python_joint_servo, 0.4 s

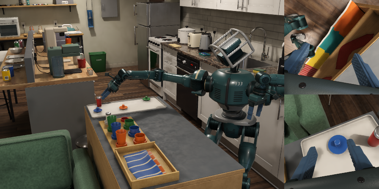R joints 85 99 -74 74 -114 61 31, 372 -796 118, 43 -56 -71, -79 -61 0, 56. L joints 130 54 -105 114 -62 90 -52, 388 204 164, 6 -10 -99, 93 -34 9, 80. Torso joints 267. Base. Camera 1986 420 811, -82 -46 -32, -48 88 -2
right.servo_j([1.490, 1.724, -1.297, 1.294, -1.994, 1.065, 0.546])
right.gripper.move(0.056)
left.servo_j([2.263, 0.944, -1.831, 1.986, -1.080, 1.575, -0.907])
left.gripper.move(0.080)
torso.move(0.267)
base.move(0.000, 0.000, 0.000)

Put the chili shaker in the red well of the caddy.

right.servo_j([1.467, 1.739, -1.290, 1.083, -1.926, 0.999, 0.400])
